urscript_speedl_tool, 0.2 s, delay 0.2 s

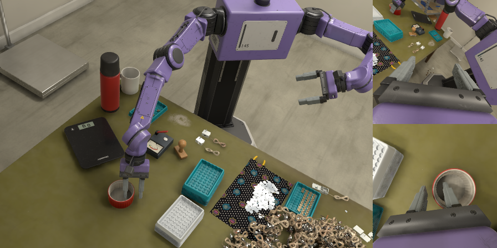R -26 1132 726, 2 90 -44, -100 0 -5, 41. L 551 887 1072, -87 47 13, 0 -28 96, 94. Camera 1168, 10 72 68, 99 -14 0

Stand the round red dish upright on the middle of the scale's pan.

speedl(in_tool([0.000, 0.000, 0.000, 0.01, 0.03, 0.00]), a=5) # right
rq_move(254) # right
speedl(in_tool([0.000, 0.000, 0.000, 0.00, 0.00, 0.00]), a=5) # left
rq_move(0) # left
